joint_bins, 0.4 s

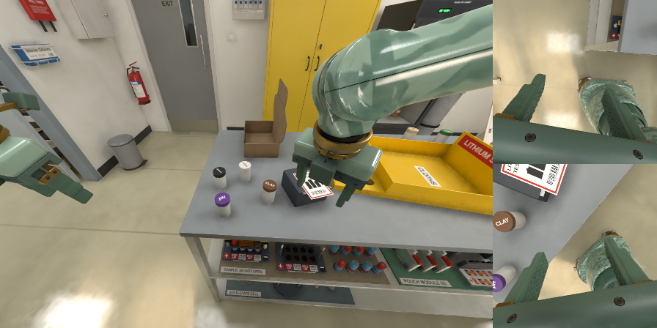R joints 151 24 -120 118 143 -86 137, 423 -115 1057, 16 -12 -98, -56 -83 1, 70. L joints 135 88 -91 134 153 -130 90, 350 361 1075, 21 -2 -98, -9 -100 0, 70. Torso joints 259. Base. Head 6 39. Camera 185 8 1304, 77 8 -63, 10 -99 0

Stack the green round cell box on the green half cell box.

128 128 128 128 128 128 128 162 128 128 128 128 128 128 128 163 128 129 106 135 128 128
